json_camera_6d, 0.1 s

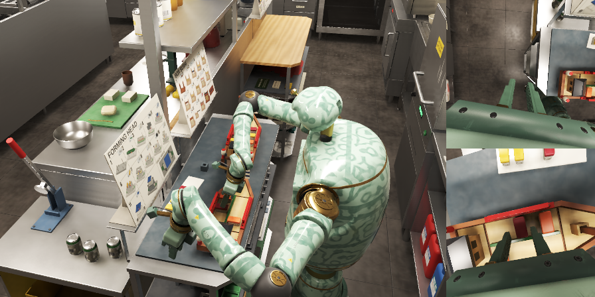R 7 202 1614, -28 74 61, 25 -55 79, 41. L -135 291 1177, -21 74 64, 42 -52 74, 24. Base. Camera 2081, -2 -82 -57
{"right": {"position": [0.007, 0.202, 1.614], "rotation": [-0.926, -0.377, 0.029, 0.251, -0.554, 0.794], "gripper": 0.041}, "left": {"position": [-0.135, 0.291, 1.177], "rotation": [-0.881, -0.427, 0.202, 0.424, -0.524, 0.739], "gripper": 0.024}, "base": [0.000, 0.000, 0.000]}

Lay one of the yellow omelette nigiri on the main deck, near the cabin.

{"right": {"position": [0.007, 0.202, 1.614], "rotation": [-0.925, -0.378, 0.029, 0.251, -0.554, 0.794], "gripper": 0.041}, "left": {"position": [-0.135, 0.290, 1.177], "rotation": [-0.881, -0.427, 0.202, 0.424, -0.524, 0.739], "gripper": 0.024}, "base": [0.000, 0.000, 0.000]}
